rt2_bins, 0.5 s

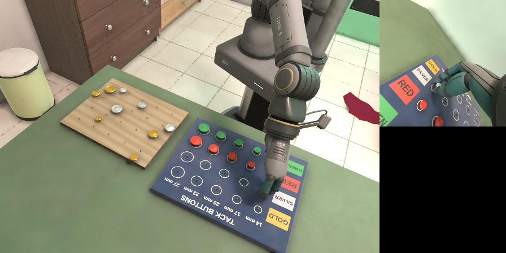R 518 382 39, 2 2 -100, 87 50 3, 7, tips 13 29 105, 21 48 106, 5 49 106. Base. Camera 863 470 553, -48 -45 -75, -74 66 7

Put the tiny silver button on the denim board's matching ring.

0 127 128 122 128 128 128 255 128 128 128 128 128 128 128 128 128 128 128 128
